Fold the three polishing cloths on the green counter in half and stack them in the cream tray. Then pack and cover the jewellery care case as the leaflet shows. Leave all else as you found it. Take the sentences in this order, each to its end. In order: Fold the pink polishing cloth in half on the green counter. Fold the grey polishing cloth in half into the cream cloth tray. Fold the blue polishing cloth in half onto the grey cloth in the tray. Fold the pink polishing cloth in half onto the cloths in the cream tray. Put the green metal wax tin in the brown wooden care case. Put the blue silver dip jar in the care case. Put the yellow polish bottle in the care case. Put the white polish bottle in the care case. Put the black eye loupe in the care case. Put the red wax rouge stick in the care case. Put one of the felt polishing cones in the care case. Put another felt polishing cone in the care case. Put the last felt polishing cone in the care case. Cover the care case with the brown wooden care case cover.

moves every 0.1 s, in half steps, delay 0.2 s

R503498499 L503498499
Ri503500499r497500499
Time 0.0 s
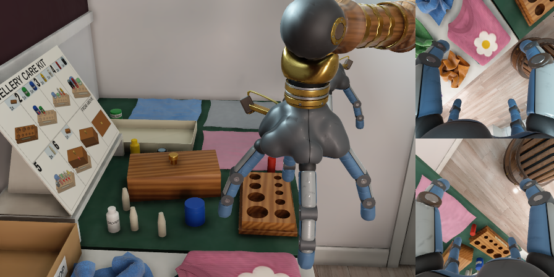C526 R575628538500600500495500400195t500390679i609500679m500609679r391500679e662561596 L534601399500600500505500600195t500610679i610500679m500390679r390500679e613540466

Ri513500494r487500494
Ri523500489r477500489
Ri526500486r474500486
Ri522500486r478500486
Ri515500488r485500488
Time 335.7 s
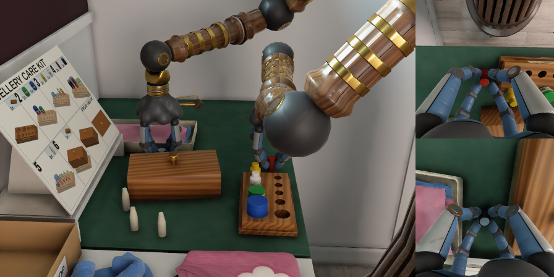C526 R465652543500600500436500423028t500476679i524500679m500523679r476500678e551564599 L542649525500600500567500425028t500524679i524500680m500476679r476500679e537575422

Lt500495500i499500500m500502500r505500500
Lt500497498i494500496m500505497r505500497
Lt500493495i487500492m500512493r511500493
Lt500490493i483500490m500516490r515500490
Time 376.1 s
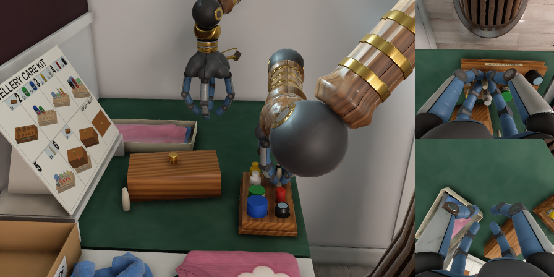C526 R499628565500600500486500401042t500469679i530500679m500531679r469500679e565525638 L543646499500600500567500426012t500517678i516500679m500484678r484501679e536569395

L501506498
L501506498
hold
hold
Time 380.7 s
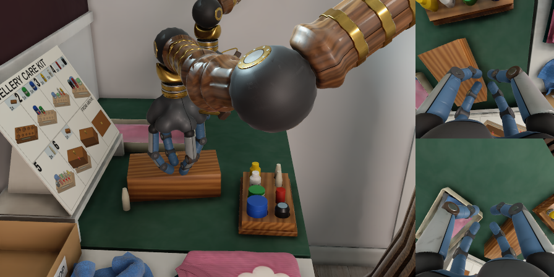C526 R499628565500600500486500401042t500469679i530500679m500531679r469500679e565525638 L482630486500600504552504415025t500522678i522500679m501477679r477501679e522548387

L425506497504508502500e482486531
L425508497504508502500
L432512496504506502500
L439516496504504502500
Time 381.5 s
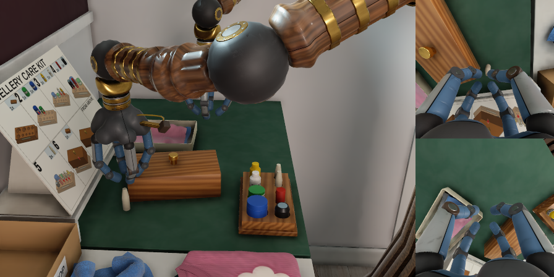C526 R499628565500600500486500401042t500469679i530500679m500531679r469500679e566525638 L451635485501600509543507410025t500522678i522500679m501477679r477501679e515543399

L499510497
hold
hold
hold
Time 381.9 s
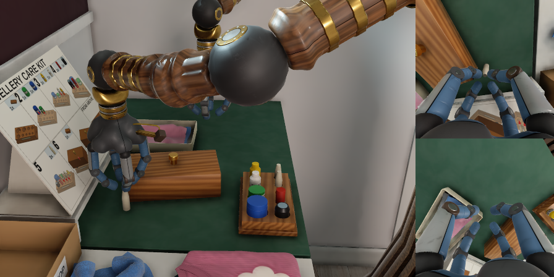C526 R499628565500600500486500401042t500469679i530500679m500531679r469500679e566525638 L448640485501600509543508410025t500522678i522500679m501477679r477501679e515545402

hold
L502502496
L502506496
L504508497499502502500e497498510
L504508497e497498510
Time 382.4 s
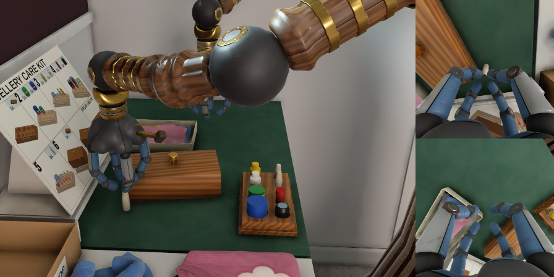C526 R499628565500600500486500401042t500469679i530500679m500531679r469500679e566525638 L448641485500600509543508410025t500522678i522500679m501477679r477501679e515545402

L501508498e500502509
L502510496e499504511
L504510497
L504508497
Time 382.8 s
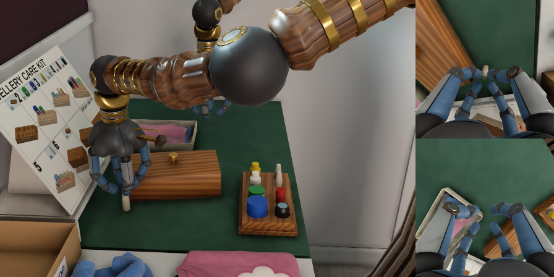C526 R499628565500600500486500401042t500469679i530500679m500531679r469500679e566525638 L448643484500600508542508410025t500522678i522500679m501477679r477501679e515545402

L504510497
L501510498
L501510498
L503508499
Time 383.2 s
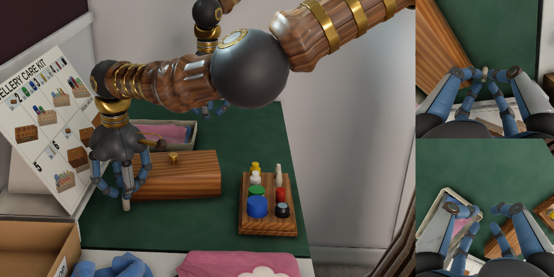C526 R499628565500600500486500401042t500469679i530500679m500531679r469500679e566525638 L448646484500600508542508410025t500522678i522500679m501477679r477501679e516546403

L503508499
L503508499
L503510499
L503510499
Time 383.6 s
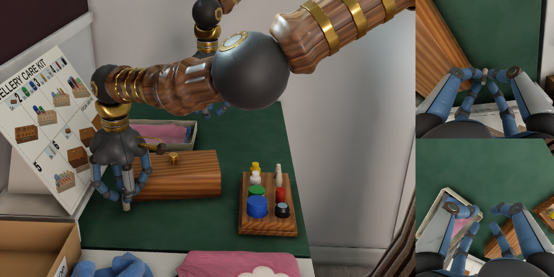C526 R499628565500600500486500401042t500469679i530500679m500531679r469500679e566525638 L448648484500600508542508410025t500522678i522500679m501477679r477501679e516547404

L501508498
L501504498
L503502499
hold
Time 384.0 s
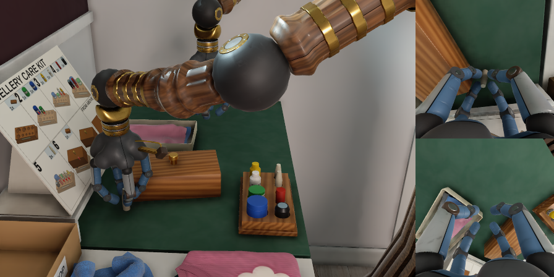C526 R499628565500600500486500401042t500469679i530500679m500531679r469500679e566525638 L448651485500600508542508410025t500522678i522500679m501477679r477501679e516548405

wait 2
Lt500496500i496500500m499504500r505499500
hold
Lt500496501i496500500m500505500
Lt500496501i495500500m500505500r505500500
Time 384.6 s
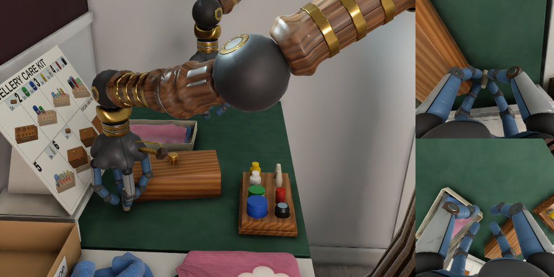C526 R499628565500600500486500401042t500469679i530500679m500531679r469500679e566525638 L448651485500600508542508410025t500522678i522500679m501477679r477500679e517548405

Lt500496500i495500500m500505500r505500500
Lt500499500i495500500m500501500r505500500
Lt500497498i496500497m500505497r504500497
Lt500492496i490500494m500511494r510500494
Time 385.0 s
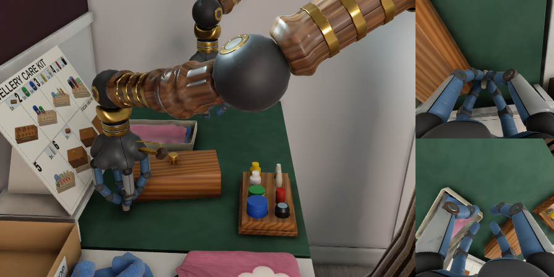C526 R499628565500600500486500401042t500469679i530500679m500531679r469500679e566525638 L448651485500600508542508410015t500517680i518500679m500482680r483500680e517548405

Lt500488493i484500490m500516490r516500490
Lm500516490r516500490
Lm500516491
hold
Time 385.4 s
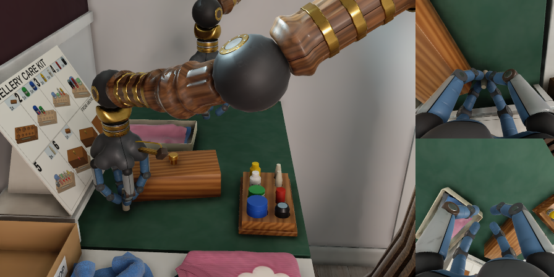C526 R499628565500600500486500401042t500469679i530500679m500531679r469500679e566525638 L448651485500600508542508410012t500516679i516500679m500483679r484500679e517548405

hold
hold
L502488496
L502476496
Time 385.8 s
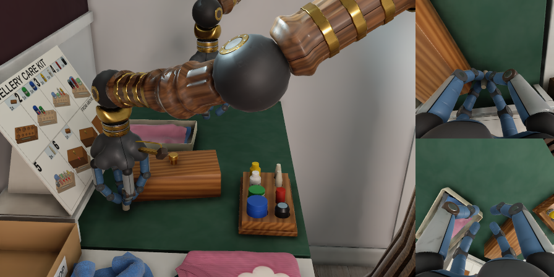C526 R499628565500600500486500401042t500469679i530500679m500531679r469500679e566525638 L448651485500600508542508410012t500515678i516500678m500484678r484500678e517548405

L502460496
L503446495e489476486
L507438495e490472481
L521438495501498498500e495478475
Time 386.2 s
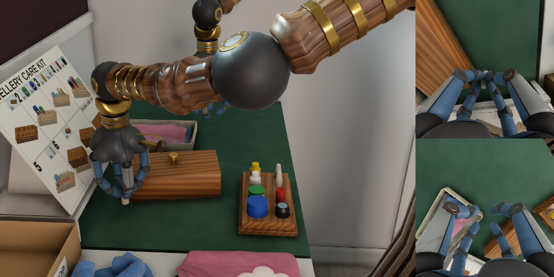C526 R499628565500600500486500401042t500469679i530500679m500531679r469500679e566525638 L448645485499600508542508410012t500515678i516500678m500484678r484500678e516547403

L545444496501494498500e505488464
L566452494500490500500e512498455
L577470495500490500500e517508459
L577486495501490498500e519514467
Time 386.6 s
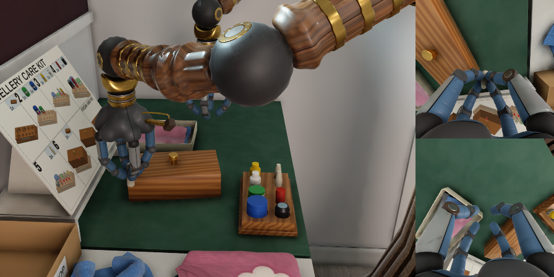C526 R499628565500600500486500401042t500469679i530500679m500531679r469500679e566525638 L455632484499600509545508411012t500515678i516500678m500484678r484500678e516542395

L578496497499490497500
L577500499499492497500
L579500500501492498500
L582500502501492498500e522520480
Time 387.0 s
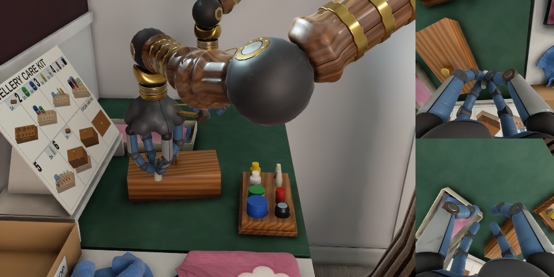C526 R499628565500600500486500401042t500469679i530500679m500531679r469500679e566525638 L472629483498600508552508415012t500515678i516500678m500484678r484500678e520545386

L584500503498492499500e519518485
L586500504498492499500e520520488
L587500506501492498500e522522489
L586500504501492498500i484499490
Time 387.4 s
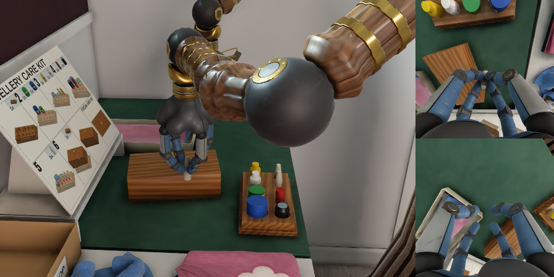C526 R499628565500600500486500401042t500469679i530500679m500531679r469500679e566525638 L489629484497600508557508418012t500515678i516500678m500484678r484500678e526550381

L585500506501492498500
L584500507499492497500
L582500506498494499500
L580500505500494500500e515518501
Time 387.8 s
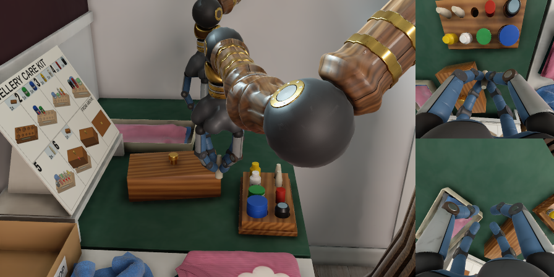C526 R499628565500600500486500401042t500469679i530500679m500531679r469500679e566525638 L508629486497600509562509422012t500515678i516500678m500484678r484500678e532555378

L578500506
L576500505499496497500
L571500505
L567500505500498500500
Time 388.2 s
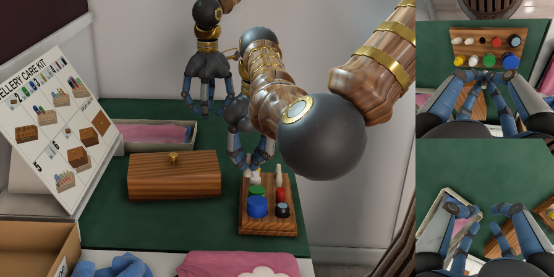C526 R499628565500600500486500401042t500469679i530500679m500531679r469500679e565525638 L523629487497600509565509425012t500515678i516500678m500484678r484500678e536560378

L563510503
L555522502
L536536500
L518546500
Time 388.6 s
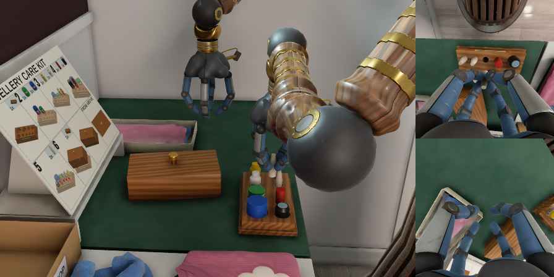C526 R499628565500600500486500401042t500469679i530500679m500531679r469500679e565525638 L539631489497600508567508426012t500515678i516500678m500484678r484500678e540565379

L505540498
L501524498
L501510498
hold
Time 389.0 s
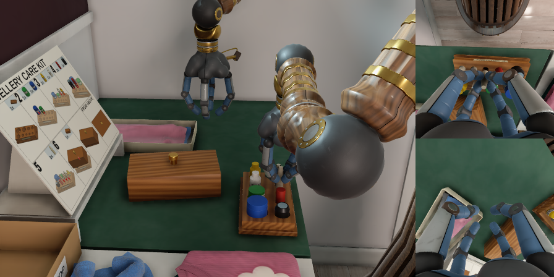C526 R499628565500600500486500401042t500469679i530500679m500531679r469500679e565525638 L543640489497600508567508426012t500515678i516500678m500484678r484500678e543568380

hold
hold
L503502499
L504504497
L504506497
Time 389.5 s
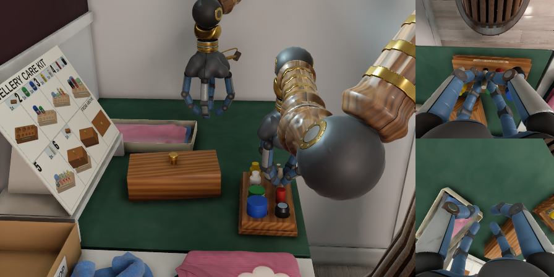C526 R499628565500600500486500401042t500469679i530500679m500531679r469500679e565525638 L543641489497600508567508426012t500515678i516500678m500484678r484500678e543569379

L503506499
L503506499i485500491r515501491
L503506499
L504506497e496496500
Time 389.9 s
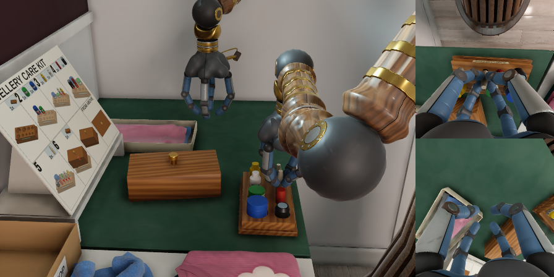C526 R499628565500600500486500401042t500469679i530500679m500531679r469500679e565525638 L543642489497600508567508426012t500515678i516500678m500484678r484500678e543569380

L504506497
L501508498
L501508498
L501506498
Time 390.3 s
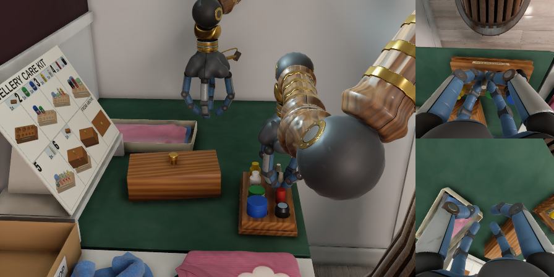C526 R499628565500600500486500401042t500469679i530500679m500531679r469500679e565525638 L543643489497600508567508426012t500515678i516500678m500484678r484500678e543569380

L501504498
L503506499
L504506497
L502506496
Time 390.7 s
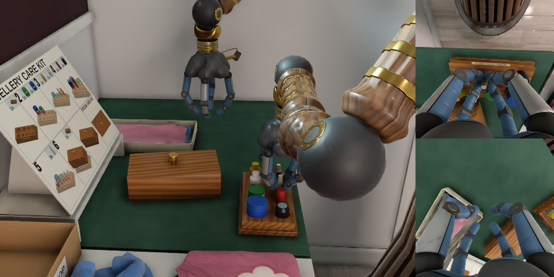C526 R499628565500600500486500401042t500469679i530500679m500531679r469500679e565525638 L543645489497600508567508426012t500515678i516500678m500484678r484500678e543569380

L501506498
L501506498
L501506498
hold
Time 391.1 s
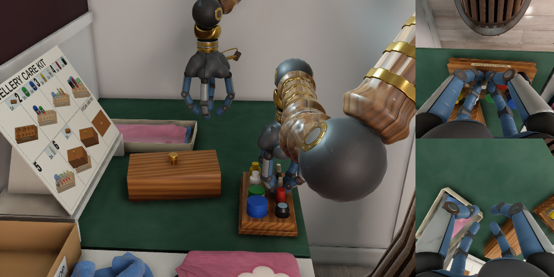C526 R499628565500600500486500401042t500469679i530500679m500531679r469500679e565525638 L543647489497600508567508426012t500515678i516500678m500484678r484500678e544569380

hold
L504500497t500492496i488500494m500512494r511500494
Lt500497499i496500498m500504498r504500498
Lt500501500i501500500m500499500r499500500
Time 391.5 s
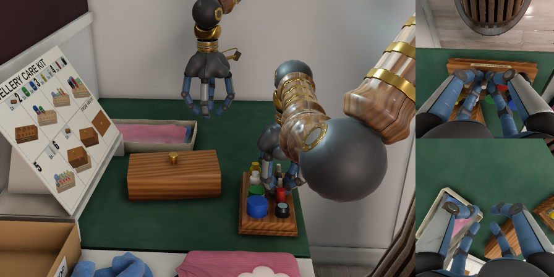C526 R499628565500600500486500401042t500469679i530500679m500531679r469500679e565525638 L543648489497600508567508426012t500515678i516500678m500484678r484500678e544569380

Lt500501500i501500500m500499500r499500500
Lt500502500i502500500m500498500r498500500
Lt500502500i502500500m500498500r498500500
Lt500506500i505500500m500495500r495500500
L501500498i505500500m500495500r495500500
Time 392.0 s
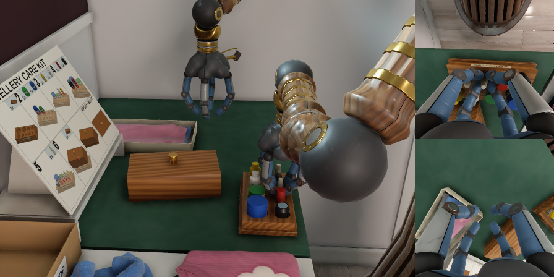C526 R499628565500600500486500401042t500469679i530500679m500531679r469500679e565525638 L543648489497600508567508426015t500517679i518500679m500482679r482499679e544569380

Lm500497500
hold
Lt500501500
hold
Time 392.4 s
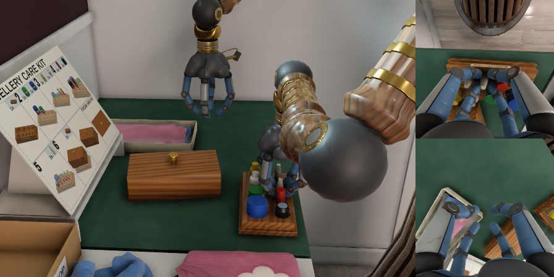C526 R499628565500600500486500401042t500469679i530500679m500531679r469500679e565525638 L543648489497600508567508426025t500523679i522500678m500477679r478499678e544570380

hold
L503490499
L503478499
L501460498
L501448498
R501498494500498500500 L502448496
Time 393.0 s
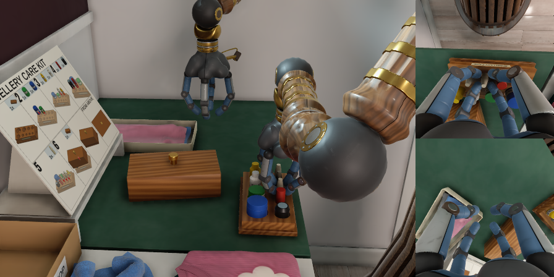C526 R499628565500600500486500401042t500469679i530500679m500531679r469500679e565525638 L543646489497600508567508426027t500524679i524500679m500477679r477499679e544569380

R497498489500494500500 L500454491498500499500
R492496480500488500500 L496462473496498498500
R488494471500484500500 L490470454495498497500
R483494464502480501500 L486476436493500496500
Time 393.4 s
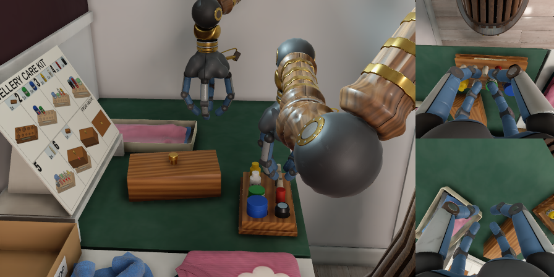C526 R499628564500600500488500401042t500469679i530500679m500531679r469500679e564525637 L543635489497600508567508426027t500524679i524500679m500477679r477499679e542567379

R483496460502478501500 L481480423492500498500
R484496458500476500500 L480482417492500498500e504456439
R484496458500476500500 L481484418495500497500e508452437
R483496460499476502500 L483486424496500498500e517458437
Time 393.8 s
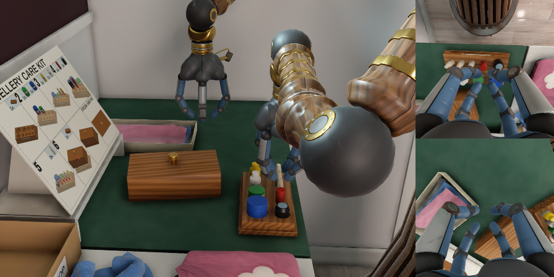C526 R495627557500600500503500400042t500469679i530500679m500531679r469500679e557524633 L540629476499600503567503426027t500524679i524500679m500477679r477499679e542561369

R484498458499476502500 L483486428
R484498456500476500500 L484486431
R483498455500476500500 L483488433
R482496457500476500500 L483488433
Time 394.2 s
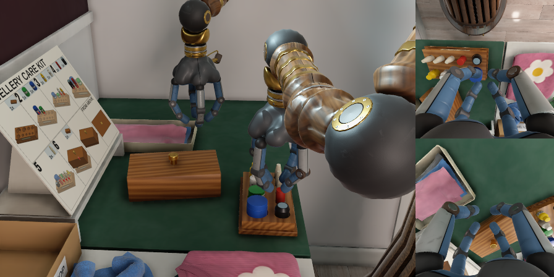C526 R491627548500600500522500402042t500469679i530500679m500531679r469500679e549524627 L535626459500600501567501426027t500524679i524500679m500477679r477499679e546551355

R483496455499476502500e460494464 L482488434
R484498456499476502500e462494465 L482490434
R484498456500476500500e465498464 L482490434
R484498456500478500500e466500462 L481490432
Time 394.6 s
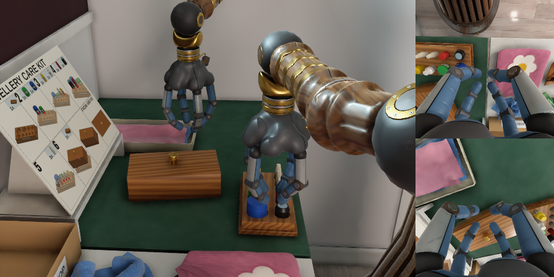C526 R486627538500600500539500408042t500469679i530500679m500531679r469500679e541523620 L531623444500600501567500426027t500524679i524500679m500477679r477499679e554543342

R484498456500478500500e467498460 L481490432
R484498456499476502500e468498461 L482492434
R484500456499476502500 L481494436
R484506456500476500500 L483496442
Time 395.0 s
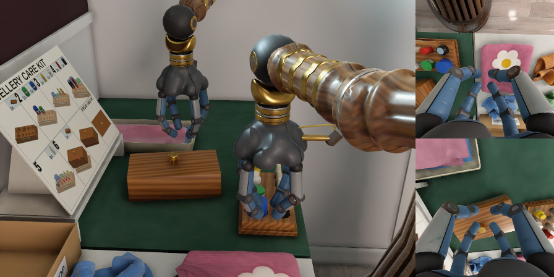C526 R482627528501600500555500417042t500469679i530500679m500531679r469500679e533522612 L527622429500600501567500426027t500524679i524500679m500477679r477499679e563534332

R484510456500476500500 L485496450
R488514458499478502500 L489496465
R490514463499482502500 L495498479
R494512477499488502500 L499498493
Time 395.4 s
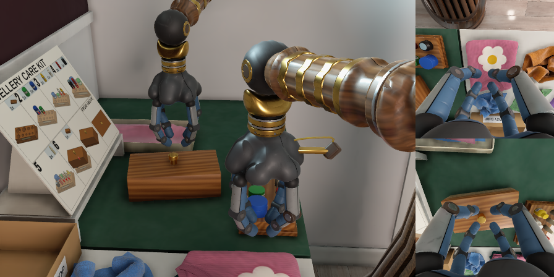C526 R479628519501600501568500427042t500469679i530500679m500531679r469500679e527522603 L523621417500600501567500426027t500524679i524500679m500477679r477499679e571528326

R497506487499494502500
R500502496
hold
R501498503500500500500
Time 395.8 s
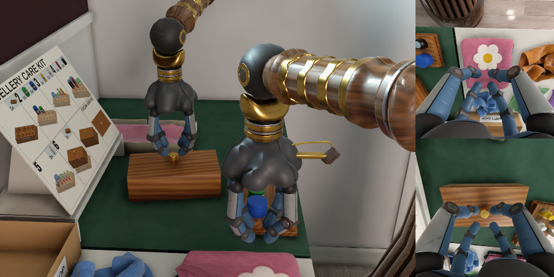C526 R477631511500600500577500436042t500469679i530500679m500531679r469500679e524524597 L521621413500600501567500426027t500524679i524500679m500477679r477499679e572526325

hold
R502498501
hold
R503498504
